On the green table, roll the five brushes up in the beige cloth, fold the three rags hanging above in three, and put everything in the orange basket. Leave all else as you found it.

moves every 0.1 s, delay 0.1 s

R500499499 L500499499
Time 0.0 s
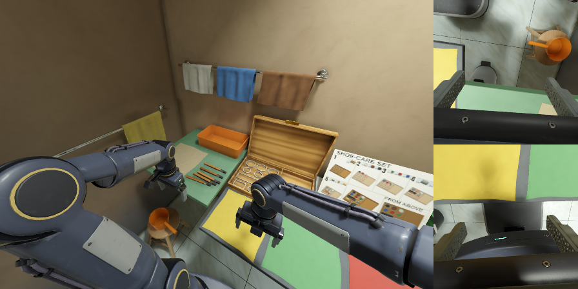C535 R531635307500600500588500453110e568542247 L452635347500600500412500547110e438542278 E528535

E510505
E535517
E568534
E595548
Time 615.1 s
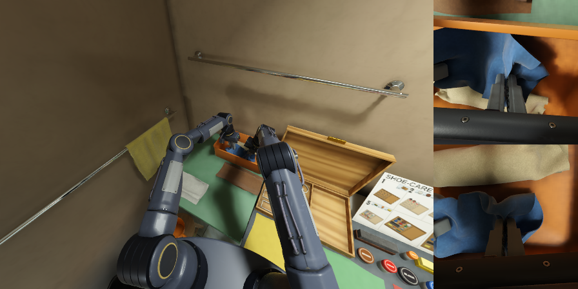C545 R547672397485596524586525455004e539582313 L525672409529596499418525551003e462605347 E515545

R502513496497501495500 L496513500503499505500
R504512497497501494500 L496513501503499506500
R504512496497501494500 L497512500504499506500
R504511496497501495500 L497510500504499506500
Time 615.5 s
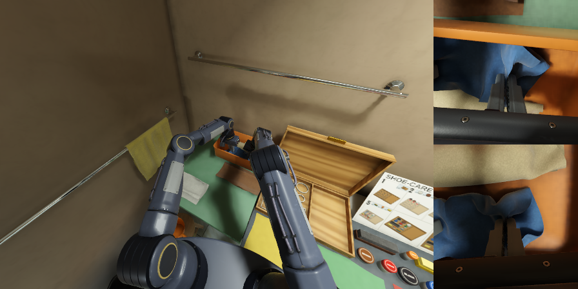C545 R549678396492597521587517453004e536587314 L524679410522597503416518551003e463606347 E515545

R503510497497501495500 L497509500503500505500
R502508498497501495500 L497508500503499505500
R502508497497501495500 L498507500503499505500
R502507497497501495500 L498506500503499505500
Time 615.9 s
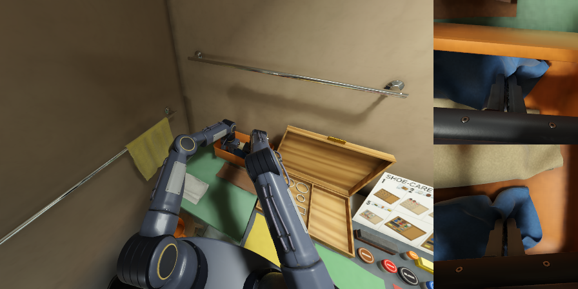C545 R550683395499599516587508452004e533592316 L522683410514599508414508551003e465606347 E515545

R502506498498501496500 L499506500503500505500
R502504498499501497500 L499505499
L499505499
hold
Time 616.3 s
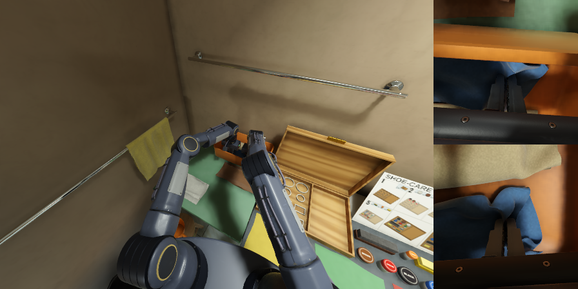C545 R550684395505599514587502450004e531595317 L522684411508599512414501550003e468606347 E515545

hold
R502503498499500500510 L498504499500500501510
R502502498499500499500 L498503499
R503502498 L497503500500499501500
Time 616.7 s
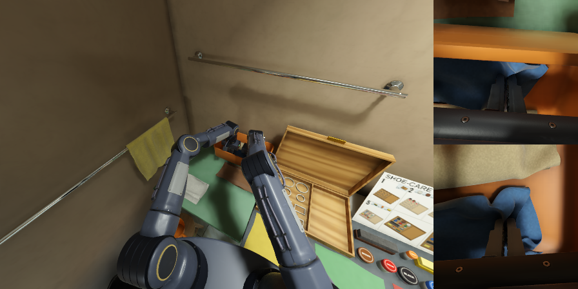C545 R551684395506599513587502450004e531595317 L522684411508599512414501550003e468606347 E515545

R503501497499500499514 L497502500500499501514
R504501496 L496502500
R505501495500500500511 L496502501500500500509
R507501494 L494502502
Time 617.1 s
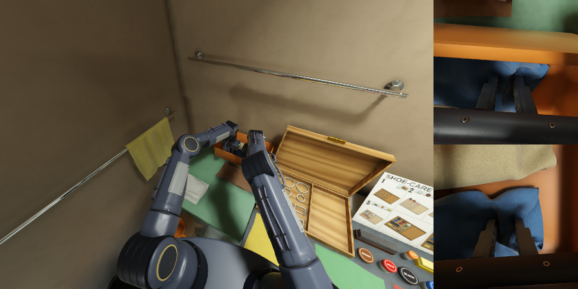C545 R552684394507599512587500450031e531596317 L521684412507599512413500550028e468606346 E515545

R508501494500500500512 L493502502500500500508
R509501494 L492502503
R508501494500500500511 L492502503500500500508
R507501495 L493502502
